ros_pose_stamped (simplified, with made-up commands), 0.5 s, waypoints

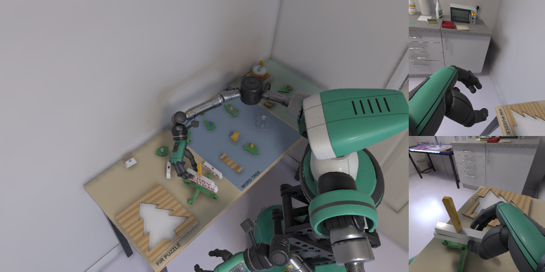R 560 -33 114, -55 34 -76, 51 86 1, 22, tips 15 28 124, 24 65 126, 6 65 126, -10 43 57, -22 41 51. L 482 369 283, 58 -41 -70, -58 -81 0, 40, tips 15 -19 124, 24 -74 125, 7 -74 125, -10 -40 66, -21 -39 60. Base. Camera 470 681 1235, 4 -63 -78, -100 -6 0
right_pose: {position: {x: 0.5601, y: -0.0328, z: 0.1138}, orientation: {x: -0.247, y: -0.906, z: -0.097, w: 0.329}}
right_gripper: {position: 0.0218}
right_thumb: {thumb_x: 0.0147, thumb_y: 0.0282, thumb_z: 0.1244}
right_index: {index_x: 0.0242, index_y: 0.0650, index_z: 0.1257}
right_middle: {middle_x: 0.0064, middle_y: 0.0651, middle_z: 0.1257}
right_ring: {ring_x: -0.0100, ring_y: 0.0426, ring_z: 0.0569}
right_little: {little_x: -0.0218, little_y: 0.0412, little_z: 0.0515}
left_pose: {position: {x: 0.4816, y: 0.3689, z: 0.2829}, orientation: {x: 0.879, y: -0.281, z: 0.366, w: 0.117}}
left_gripper: {position: 0.0400}
left_thumb: {thumb_x: 0.0149, thumb_y: -0.0191, thumb_z: 0.1245}
left_index: {index_x: 0.0239, index_y: -0.0744, index_z: 0.1254}
left_middle: {middle_x: 0.0065, middle_y: -0.0739, middle_z: 0.1248}
left_ring: {ring_x: -0.0098, ring_y: -0.0398, ring_z: 0.0659}
left_little: {little_x: -0.0214, little_y: -0.0388, little_z: 0.0600}
base: {forward: 0.0000, left: 0.0000, turn_left: 0.000}

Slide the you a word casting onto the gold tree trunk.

right_pose: {position: {x: 0.5694, y: -0.0774, z: 0.1596}, orientation: {x: -0.269, y: -0.904, z: -0.099, w: 0.317}}
right_gripper: {position: 0.0403}
right_thumb: {thumb_x: 0.0148, thumb_y: 0.0193, thumb_z: 0.1243}
right_index: {index_x: 0.0242, index_y: 0.0747, index_z: 0.1257}
right_middle: {middle_x: 0.0064, middle_y: 0.0750, middle_z: 0.1258}
right_ring: {ring_x: -0.0099, ring_y: 0.0411, ring_z: 0.0642}
right_little: {little_x: -0.0213, little_y: 0.0393, little_z: 0.0586}
left_pose: {position: {x: 0.4816, y: 0.3688, z: 0.2830}, orientation: {x: 0.879, y: -0.281, z: 0.366, w: 0.117}}
left_gripper: {position: 0.0396}
left_thumb: {thumb_x: 0.0152, thumb_y: -0.0194, thumb_z: 0.1246}
left_index: {index_x: 0.0235, index_y: -0.0746, index_z: 0.1251}
left_middle: {middle_x: 0.0066, middle_y: -0.0736, middle_z: 0.1248}
left_ring: {ring_x: -0.0098, ring_y: -0.0398, ring_z: 0.0657}
left_little: {little_x: -0.0211, little_y: -0.0388, little_z: 0.0600}
base: {forward: 0.0000, left: 0.0001, turn_left: 0.000}
